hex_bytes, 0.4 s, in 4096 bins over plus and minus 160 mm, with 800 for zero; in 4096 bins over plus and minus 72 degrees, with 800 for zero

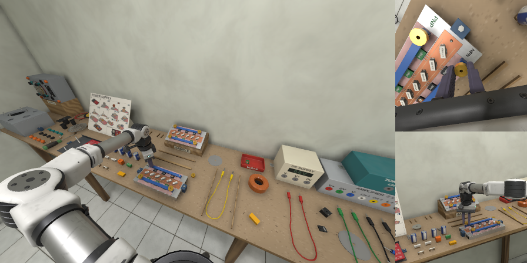R -263 575 489, -1 100 1, -52 -1 85, 22. Base. Camera 637, 0 59 81, 100 0 0

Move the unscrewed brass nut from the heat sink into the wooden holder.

7FF8487147FD7FC848FFC800800800
